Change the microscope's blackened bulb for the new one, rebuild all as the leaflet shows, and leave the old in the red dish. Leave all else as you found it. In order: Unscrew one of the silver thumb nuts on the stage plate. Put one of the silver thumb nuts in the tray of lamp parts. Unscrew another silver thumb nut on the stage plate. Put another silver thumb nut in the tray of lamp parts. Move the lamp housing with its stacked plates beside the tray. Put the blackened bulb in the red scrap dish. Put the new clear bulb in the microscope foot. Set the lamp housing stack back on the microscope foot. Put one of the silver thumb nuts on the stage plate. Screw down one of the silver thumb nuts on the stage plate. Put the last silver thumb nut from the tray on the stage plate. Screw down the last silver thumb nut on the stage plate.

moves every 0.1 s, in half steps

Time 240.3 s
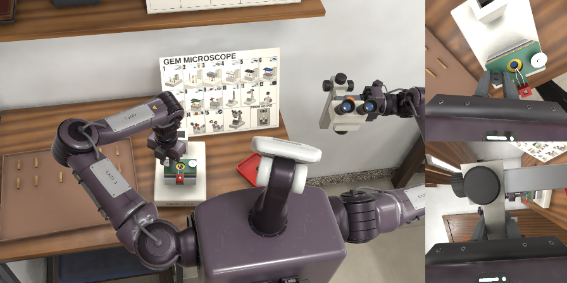C553 R603766481400500498500600500029e664753399 L481821460500600500581500442023e433725408

L498498497500616500500
L498498497500616500500
L498498497500616500500e517476505
L498498497500618500500e511486504
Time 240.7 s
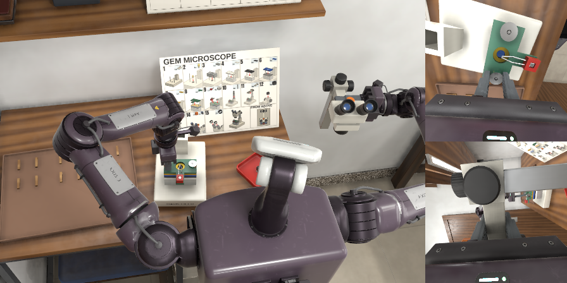C553 R603766481400500498500600500029e664753399 L481821460500600500517500401023e436719408

L498498497500618500500
L498498497501618502500e504502505
L498498497501616502500
L498498497500616500500e505504506
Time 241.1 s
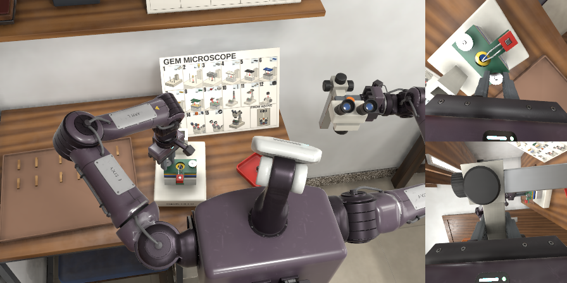C553 R603766481400500498500600500029e664753399 L481821460500600500426500433023e436718408

L498498497500618500500
L498498497500618500500e505504506
L498498497500616500500
L498498497501616502500e505504506
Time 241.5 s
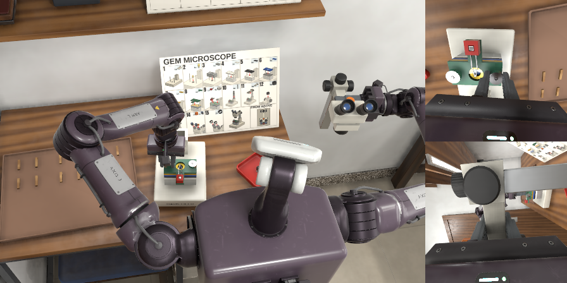C553 R603766481400500498500600500029e664753399 L481821460500600500400500505023e436718408

L498498497501618502500
L498498497500618500500e504504505
L498498497500618500500
L498498497500616500500e507498505
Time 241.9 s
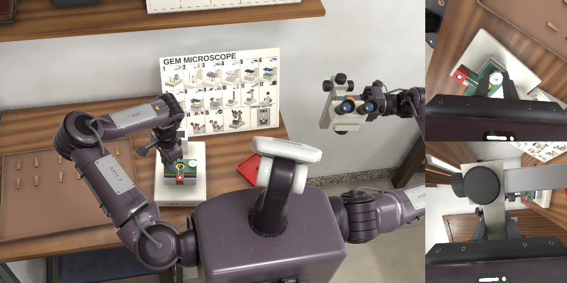C553 R603766481400500498500600500029e664753399 L481822460500600500451500587023e436718408

L499498496500616500500e505502506
L499498496500618500500e505504506
L499498496500618500500e508500507
L499498496500618500500
